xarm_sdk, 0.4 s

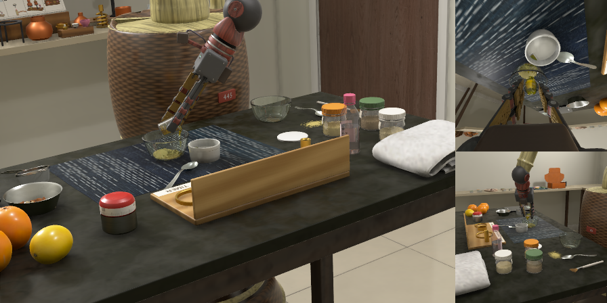R 381 -317 86, -37 -46 -81, 77 -63 0, 33. Camera 1656 -1291 540, -71 63 -32, 68 73 -6
arm.set_servo_cartesian([380.7, -317.0, 86.4, 179.9, 36.0, 50.6])
arm.set_gripper_position(215)

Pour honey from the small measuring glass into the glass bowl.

arm.set_servo_cartesian([380.9, -317.0, 86.5, 179.8, 36.0, 50.6])
arm.set_gripper_position(178)
